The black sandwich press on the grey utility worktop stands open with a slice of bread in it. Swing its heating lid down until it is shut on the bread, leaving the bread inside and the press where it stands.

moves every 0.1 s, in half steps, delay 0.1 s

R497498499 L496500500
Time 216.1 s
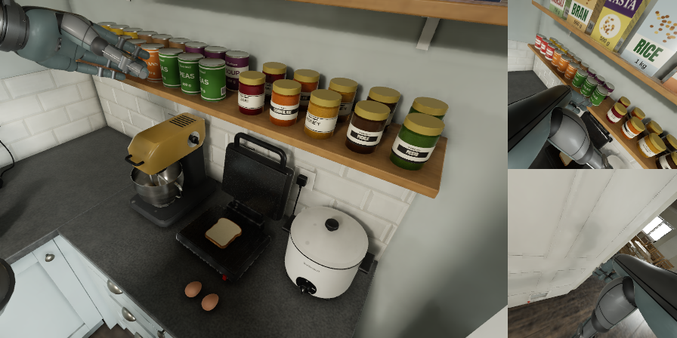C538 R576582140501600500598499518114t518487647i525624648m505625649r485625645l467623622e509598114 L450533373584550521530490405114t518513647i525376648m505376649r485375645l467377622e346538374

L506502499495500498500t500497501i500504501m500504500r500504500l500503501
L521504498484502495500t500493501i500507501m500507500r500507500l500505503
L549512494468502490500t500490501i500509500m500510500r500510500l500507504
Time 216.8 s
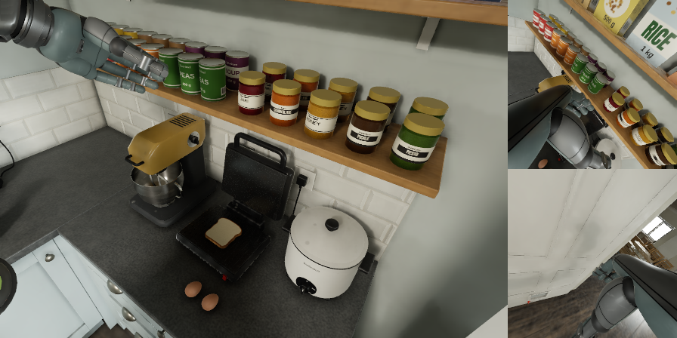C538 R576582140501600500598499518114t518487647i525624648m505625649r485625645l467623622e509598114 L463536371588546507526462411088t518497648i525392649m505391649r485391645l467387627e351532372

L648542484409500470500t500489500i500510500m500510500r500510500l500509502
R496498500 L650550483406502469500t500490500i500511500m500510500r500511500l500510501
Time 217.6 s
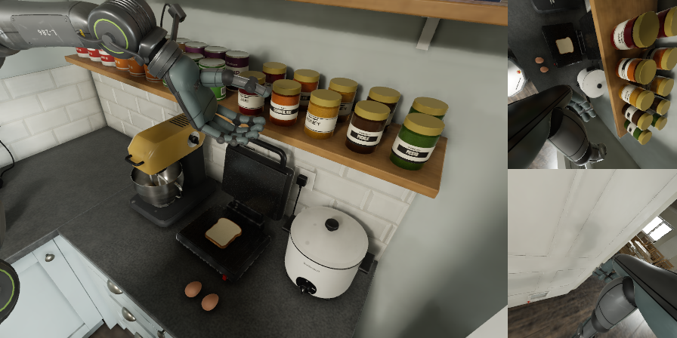C538 R576582140501600500598499518114t518487647i525624648m505625649r485625645l467623622e509598113 L505550365598507479502403477056t518482648i525408649m505408649r485408645l467405630e370530378

L560574506425498465500t500497500i500503500m500502500
L540570508433498468500t500501500i500499500m500501500
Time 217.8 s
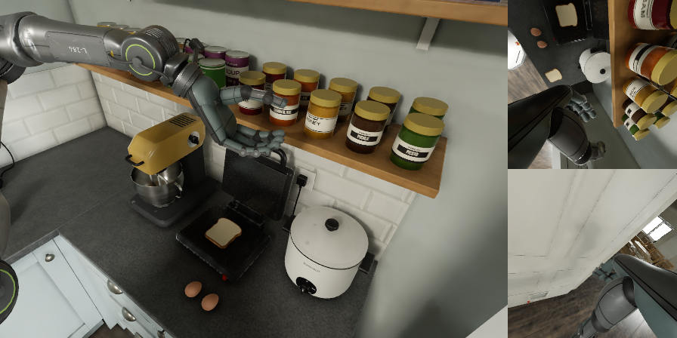C538 R576582140501600500598499518114t518487647i525624648m505625649r485625645l467623622e509598113 L514556365598493479493400500051t518478648i525410649m505409649r485408645l467406630e375534383

L526568511438498470500
L514570513440498469500e520622571
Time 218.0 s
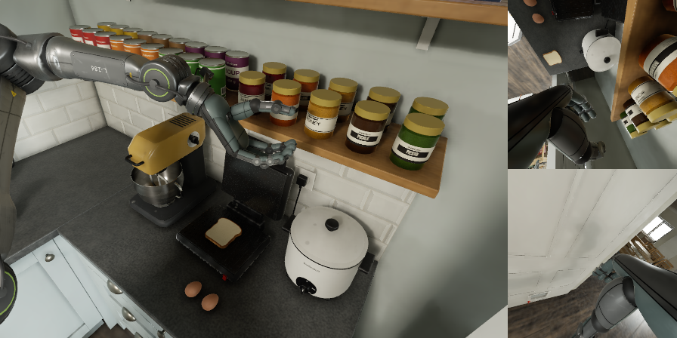C538 R576582140500600500598499518114t518487647i525624648m505625649r485625645l467623622e509598113 L518560366596480483484403518051t518478648i525411649m505410649r485408645l467406630e378541389

L505570513442496468500e515644574
L494570514445494468500e506642562
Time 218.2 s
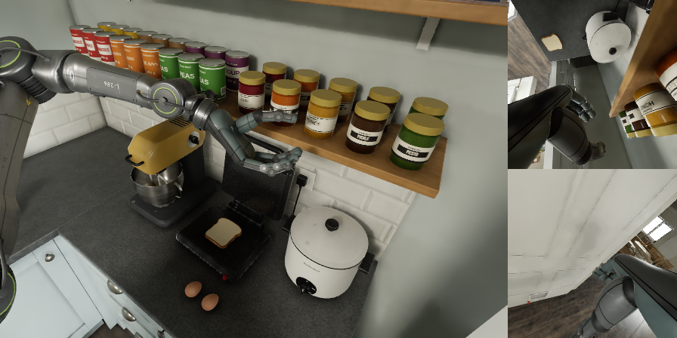C538 R576582140501600500598499518114t518487647i525624648m505625649r485625645l467623622e509597113 L521566367594468489474411537052t518479648i525410649m505410649r485408645l467406630e380554396

L486566512447494469500e501624552
L478560514450494470500
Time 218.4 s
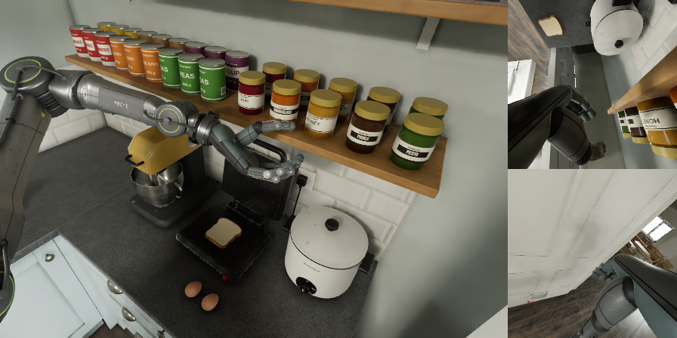C538 R576582140500600500598500518114t518487647i525624648m505625649r485625645l467623622e509597113 L521571369591458496466420549052t518479648i525409649m505410649r485408645l467406630e380564401

L472556515451492472500
L467560518445490470500
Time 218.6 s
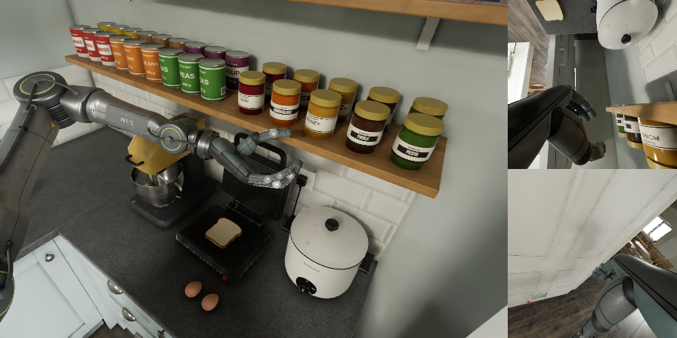C538 R576582141500600500598500518114t518487647i525624648m505625649r485625645l467623622e509597113 L520575370588453501460427556052t518479648i525409649m505410649r485408645l467406630e380568402

L461566525440488469500
L457572534432484466500
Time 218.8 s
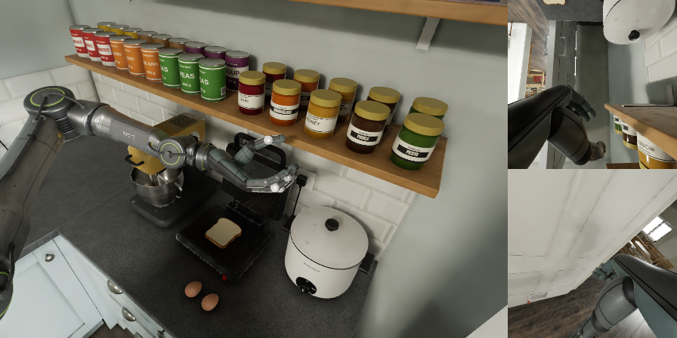C538 R576582140500600500598499518114t518487647i525624648m505625649r485625645l467623622e509597113 L518580372583446513452442566052t518479648i525409649m505410649r485408645l467406630e379586406

L454576541425480465500
L451576549417478468500
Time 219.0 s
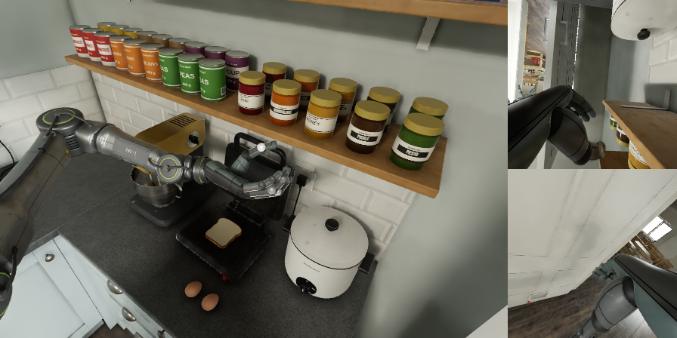C538 R576582140500600500598499518114t518487647i525624648m505625649r485625645l467623622e509597113 L515586375577442526445459573052t518479648i525409649m505410649r485408645l467406630e377603407

L453572557412478468500
L459568563411478469500
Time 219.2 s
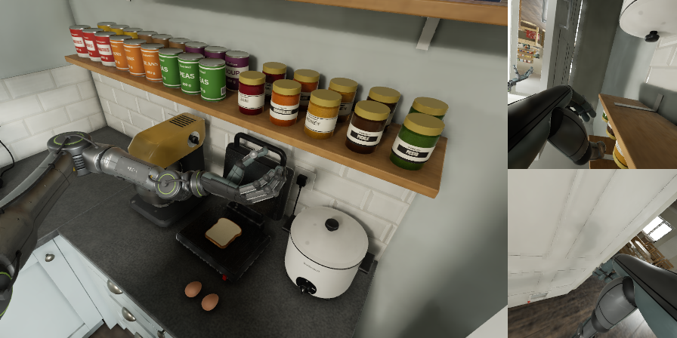C538 R576582141500600500598500518114t518487647i525624648m505625649r485625645l467623622e509597113 L511592380570443543438481576052t518479648i525409649m505410649r485408645l467406630e376619405

L465564571410476471500
L472560579410476471500
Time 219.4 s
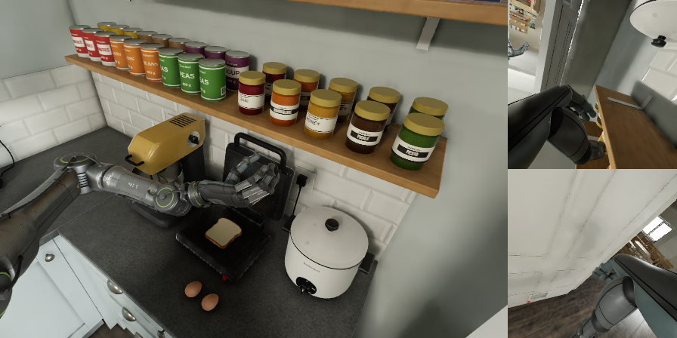C538 R576582141500600500598499518114t518487647i525624648m505625649r485625645l467623622e509597113 L508597385563450560433504574052t518479648i525409649m505410649r485408645l467406630e376633402

L479554584410478471500
L485550590409478470500
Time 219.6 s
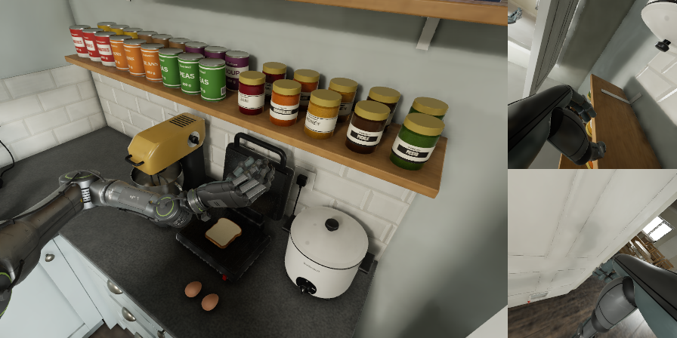C538 R576582140500600500598499518114t518487647i525624648m505625649r485625645l467623622e509597113 L506601390557458571430521569052t518479648i525409649m505410649r485408645l467406630e377638400

L490544592411478469500
L496538595410478467500
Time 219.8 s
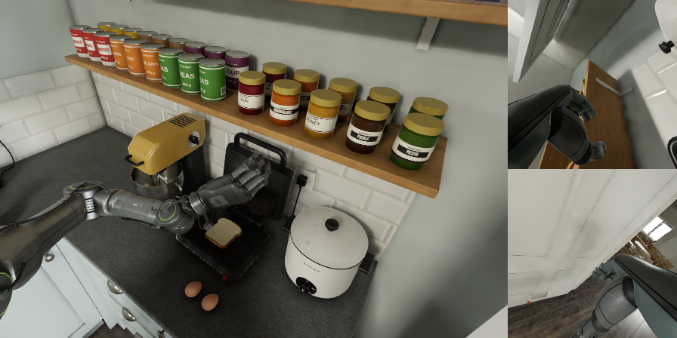C538 R576582140500600500598499518114t518487647i525624648m505625649r485625645l467623622e509597113 L504607399548477584429547553052t518479648i525409649m505410649r485408645l467406630e380648396

L502532597410478467500
L507524598410476467500
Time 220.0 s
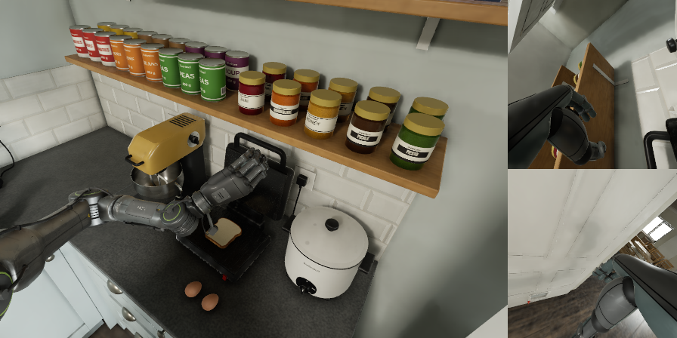C538 R576582140500600500598499518114t518487647i525624648m505625649r485625645l467623622e509598113 L503610405544489589431559541052t518479648i525409649m505410649r485408645l467406630e382649396

L512518598411476466500
L517512595413476465500
